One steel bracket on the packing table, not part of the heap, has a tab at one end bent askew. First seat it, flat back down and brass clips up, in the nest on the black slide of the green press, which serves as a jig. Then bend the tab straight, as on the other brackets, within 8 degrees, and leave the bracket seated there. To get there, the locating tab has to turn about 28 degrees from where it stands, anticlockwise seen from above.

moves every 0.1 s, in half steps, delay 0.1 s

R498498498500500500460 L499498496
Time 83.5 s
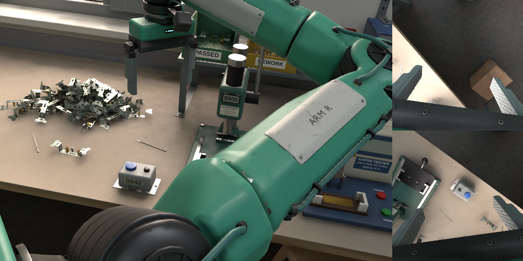C532 R490587422500600499417500445110e565555372 L377559379500600500417500445110e334518297

R494502501500502500460
R485510506502506500460
R469522516502512500460
R452536527504518503460
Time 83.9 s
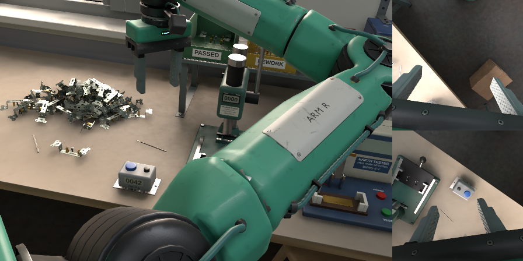C532 R487590425500600500414500449040e563553374 L377559379500600500417500445110e334518297

R436548537506524503473e456484536
R427556544506528503500
R422560547506530503500e439492548 L500498498
R420562547508530503500e432498549
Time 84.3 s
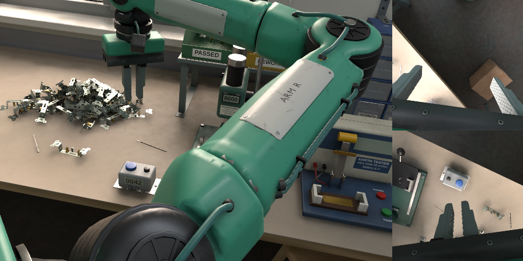C532 R472602434499600503406500467013e551550383 L376559379500600500417500445110e334517297

R422562547508530503500e429496546
R422560547508530503500e421492545
R422560547508528503500
R422562547508530501500
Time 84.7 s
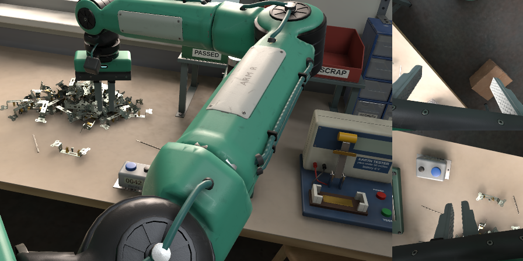C532 R455616445499600508401500489013e534549392 L377559379500600500417500445110e334517297

R424562548508530501500
R425564546508530501500
R427566544508530501500e403518530
R431566541508528501500
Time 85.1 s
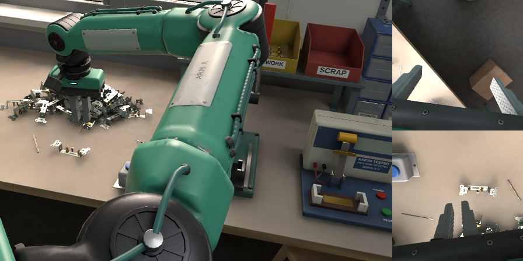C532 R439631455502599512401501511013e514552400 L377559379500600500417500445110e334517297

R443560534508524501500
R456554526506520499500
R469540518506516499500
R480524511504510501500
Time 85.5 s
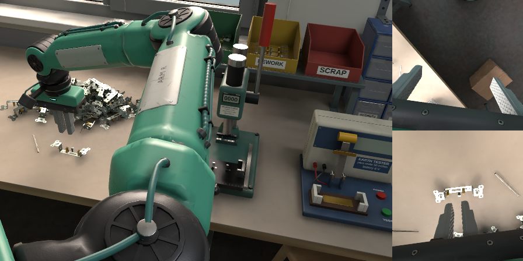C532 R429644462505599516404501527013e499558403 L376559379500600500417500445110e334517297

R491510505502506500500
R498502500
hold
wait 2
R498496498
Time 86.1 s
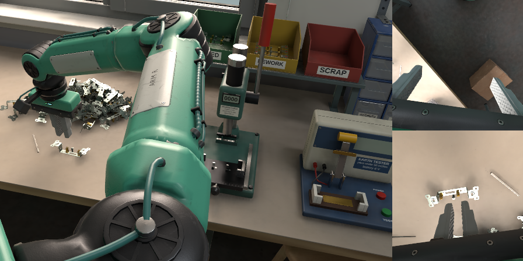C532 R428645463505599516404500529013e497559403 L377559379500600500417500445110e334517297

R499494496
hold
hold
R500498498
R500508498
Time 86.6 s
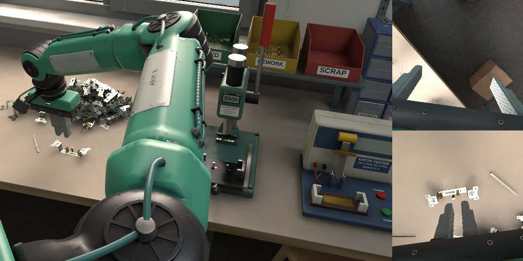C532 R428645462505599516404500529013e498559403 L377559379500600500417500445110e334517297

R500522498e488508500
R500534500
R500538500
R500536498
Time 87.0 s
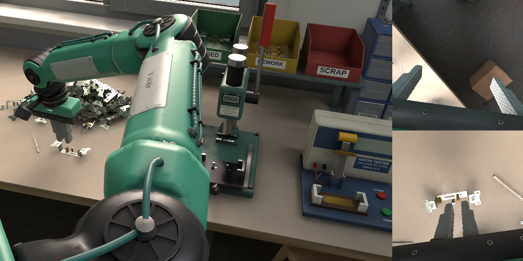C532 R428652463506599516404501529013e496562404 L376559379500600500417500445110e334517297

R500528498
R500516498
R500508498
hold
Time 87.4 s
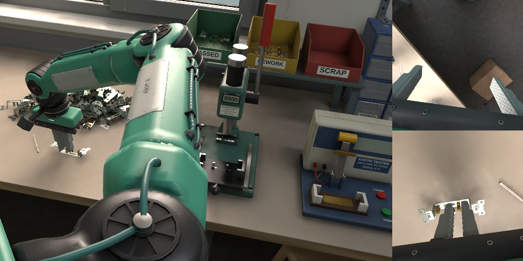C532 R428657463506599516404501529013e495565404 L377559379500600500417500445110e334517297

hold
R498498498502500500487
hold
hold
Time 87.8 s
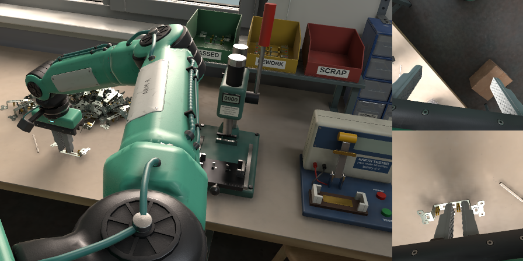C532 R428657463505598517404500529013e495565404 L377559379500600500417500445110e334517297

hold
hold
hold
hold
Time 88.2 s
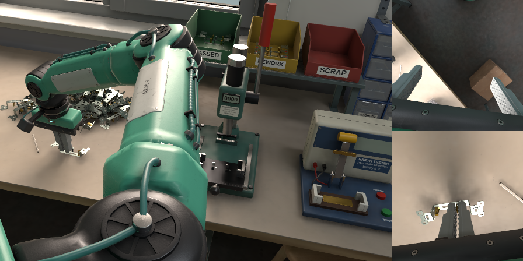C532 R428657463505598517404500529005e495565404 L377559379500600500417500445110e334517297

hold
R501486496
R503474496
R503458496
R507444497e507474497
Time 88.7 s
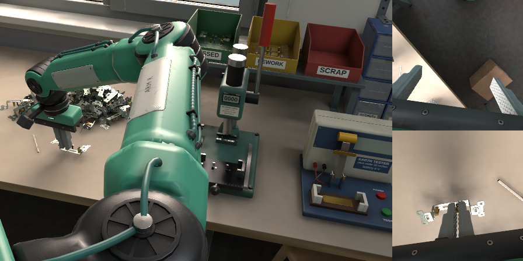C532 R428653463505598517404500529005e497563404 L377559379500600500417500445110e334517297

R519428493498498500500e523464493
R536422489e544464490
R565436485500498500500
R588460480500498500500e591498485
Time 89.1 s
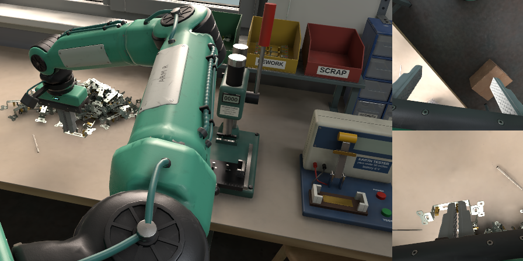C532 R436638461505598517404500528005e507555402 L376559379500600500417500445110e334517297

R600480478500498500500e600512480
R602492476500496500500
R602496476
R602498476498498498500
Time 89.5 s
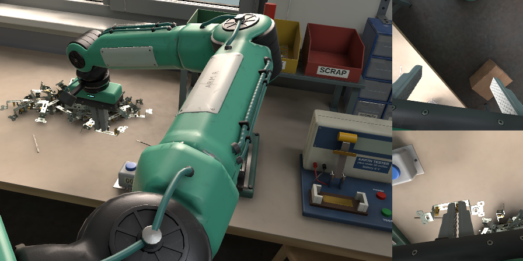C532 R459636457504598517403499526005e531557396 L377559379500600500417500445110e334518297

R602498476498498498500
R600500476
R602498478500498500500
R604498477500496500500
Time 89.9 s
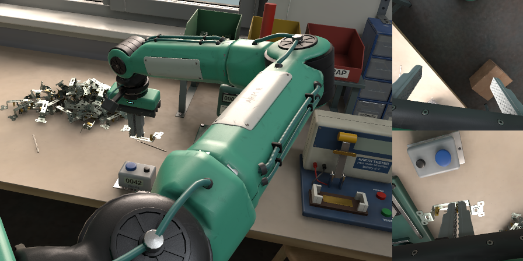C532 R481636452504598517403500524005e550562386 L377559379500600500417500445110e334518297

R604498477
R602496478500498498500
R600498478500498498500
R600498476500496500500
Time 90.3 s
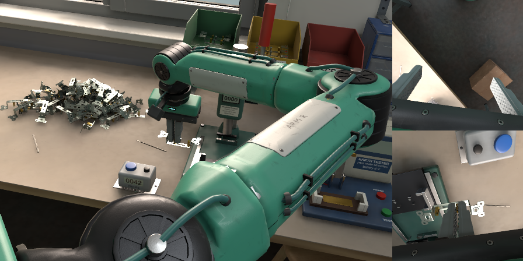C532 R504636448504598517402500522005e567569373 L377559379500600500417500445110e334518297

R594502477
R583506482500498498500
R561516487
R542524490
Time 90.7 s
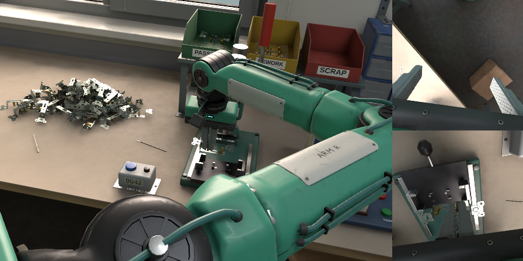C532 R522638444503598517402500520005e576576361 L377559379500600500417500445110e334518297

R521524493
R509520495
R500510498
hold
